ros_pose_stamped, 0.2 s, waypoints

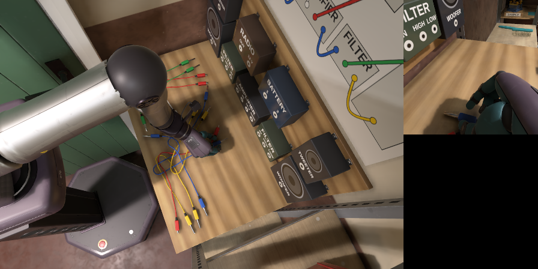R 577 -37 27, 64 4 -76, 7 -100 0, 9, tips 15 30 125, 15 64 125, 6 43 74, -10 40 67, -22 39 60. Base. Camera 404 -233 892, 15 27 -95, 92 -38 4
pose: {position: {x: 0.5766, y: -0.0369, z: 0.0273}, orientation: {x: -0.939, y: -0.031, z: -0.343, w: 0.010}}
gripper: {position: 0.0091}
thumb: {thumb_x: 0.0151, thumb_y: 0.0297, thumb_z: 0.1247}
index: {index_x: 0.0154, index_y: 0.0641, index_z: 0.1253}
middle: {middle_x: 0.0062, middle_y: 0.0435, middle_z: 0.0744}
ring: {ring_x: -0.0100, ring_y: 0.0402, ring_z: 0.0665}
little: {little_x: -0.0217, little_y: 0.0391, little_z: 0.0596}
base: {forward: 0.0000, left: 0.0000, turn_left: 0.000}

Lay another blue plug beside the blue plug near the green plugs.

pose: {position: {x: 0.5799, y: -0.0374, z: 0.0123}, orientation: {x: -0.939, y: -0.027, z: -0.342, w: 0.008}}
gripper: {position: 0.0093}
thumb: {thumb_x: 0.0152, thumb_y: 0.0295, thumb_z: 0.1247}
index: {index_x: 0.0153, index_y: 0.0639, index_z: 0.1253}
middle: {middle_x: 0.0059, middle_y: 0.0440, middle_z: 0.0739}
ring: {ring_x: -0.0100, ring_y: 0.0401, ring_z: 0.0670}
little: {little_x: -0.0215, little_y: 0.0394, little_z: 0.0596}
base: {forward: -0.0002, left: 0.0004, turn_left: 0.001}
